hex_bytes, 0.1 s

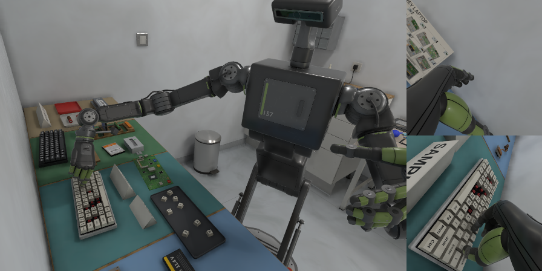R -396 585 715, -37 93 -8, 49 12 -86, 16, tips 15 25 125, 15 69 125, 6 44 74, -10 40 66, -22 39 60. L 229 200 294, -96 17 22, 20 -14 97, 96, tips 15 12 123, 21 -106 124, 4 -106 125, -13 -107 122, -28 -104 102. Base. Camera 633, 4 46 89, 100 -8 0

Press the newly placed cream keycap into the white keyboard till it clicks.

82381882F800800800D3A8008008008008008008008008008008008008008008007FE8007F7800800800000800800800800800800800800800800800800800800800800800800
